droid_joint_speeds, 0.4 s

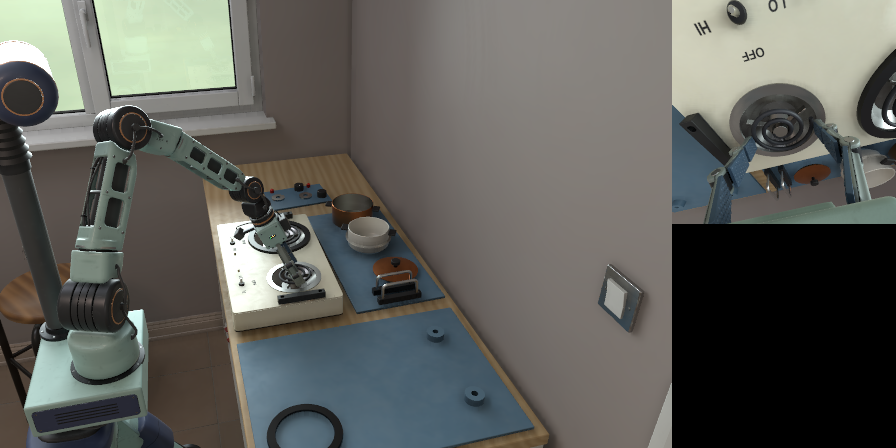R joints -69 32 -36 110 5 25 36, 491 296 93, 40 -1 -91, 0 100 -1, 96. Torso joints 353. Base. Camera 253 -1064 1009, 22 84 -49, 97 -25 0

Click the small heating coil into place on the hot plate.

[0.01, 0.00, 0.01, 0.00, 0.00, 0.00, -0.01, 0.21, 0.000, 0.000, 0.000, 0.000]
